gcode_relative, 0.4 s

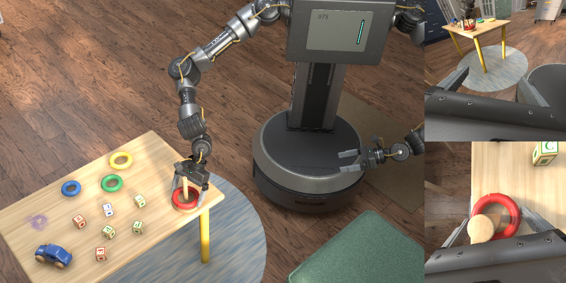R 587 -515 491, 38 -25 -89, -55 -84 0, 110. L 384 65 507, 1 -95 -33, -95 9 -31, 110. Camera 1736 -315 1896, -71 -6 -70, -9 100 0

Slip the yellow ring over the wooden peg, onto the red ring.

T1 G91 G1 X-19.8 Y6.1 Z39.4
